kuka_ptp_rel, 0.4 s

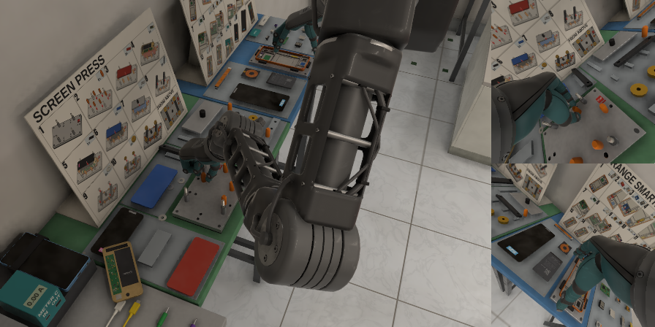R joints -67 -6 23 136 40 -39 -33, 158 -339 91, 0 0 -100, 100 0 0, 96, tips 15 -12 123, 21 106 124, 4 106 125, -13 107 122. L joints 3 52 -64 120 -9 -51 61, 306 138 37, 0 -1 -100, -94 35 0, 7, tips 15 -32 124, 15 -63 126, 6 -44 67, -10 -42 60. Torso joints 565. Base. Camera 83 781 801, 13 -67 -73, -98 -21 2

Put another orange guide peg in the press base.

R: PTP_REL {A1 0.06, A2 -0.05, A3 -0.07, A4 -0.02, A5 -0.08, A6 -0.01, A7 0.01}
L: PTP_REL {A1 0.45, A2 1.45, A3 0.63, A4 3.70, A5 1.82, A6 -2.46, A7 -0.91}
L: GRIP(8.5)
L: SET_middle({middle_x 0.2, middle_y 0.8, middle_z 4.8})
L: SET_ring({ring_x 0.0, ring_y 1.2, ring_z 5.4})
